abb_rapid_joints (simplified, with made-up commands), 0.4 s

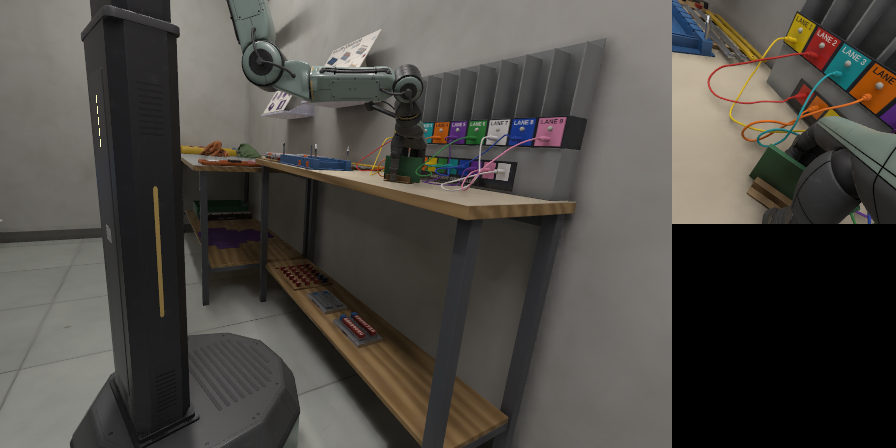R joints 48 10 83 36 -80 -60, 493 -265 871, -2 12 -99, 98 22 0, 46, tips 19 24 149, 27 89 150, 5 88 150, -16 88 145. Torso joints 792. Base. Camera -312 -827 934, 69 69 -23, 72 -69 7
MoveAbsJ [48.1,10.4,83.0,35.6,-80.5,-60.4], v10, fine, tool0;
g_MoveTo 45.7;
Set_thumb [19.1,23.7,148.9];
Set_index [27.3,88.8,150.0];
Set_middle [5.0,88.2,149.7];
Set_ring [-15.9,88.3,145.3];
Set_torso [791.6];
Set_base [0.0,0.0,0.0];

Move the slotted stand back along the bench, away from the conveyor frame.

MoveAbsJ [48.1,10.4,83.5,35.5,-80.9,-60.1], v10, fine, tool0;
g_MoveTo 46.0;
Set_thumb [19.5,23.4,148.5];
Set_index [27.3,88.5,150.0];
Set_middle [5.0,89.4,150.4];
Set_ring [-15.9,88.1,145.3];
